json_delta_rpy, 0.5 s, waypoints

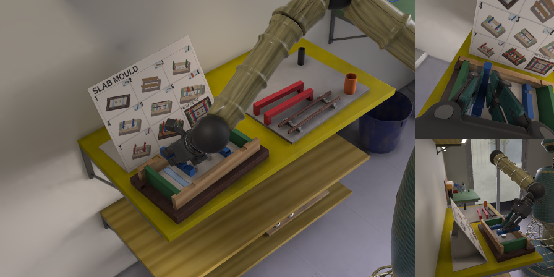R 724 247 121, 68 -10 -73, -14 -99 0, 16. Base. Camera -64 958 1141, 50 -54 -68, -77 -63 -7

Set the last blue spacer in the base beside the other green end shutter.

{"arm": {"position": {"x": 2.2, "y": -0.6, "z": -18.4}, "grip": 0.00}, "base": {"forward": -0.1, "left": 0.0, "turn_left": 0.0}}
